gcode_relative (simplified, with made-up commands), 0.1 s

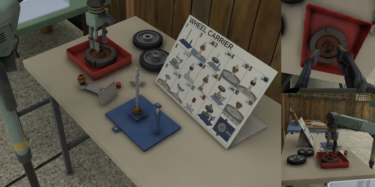R 619 -129 92, 0 0 -100, -100 10 0, 48. Base. Camera -391 -926 915, 65 38 -66, 51 -86 0

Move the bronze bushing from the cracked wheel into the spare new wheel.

G91 G1 X0.1 Y-0.1 Z-3.7
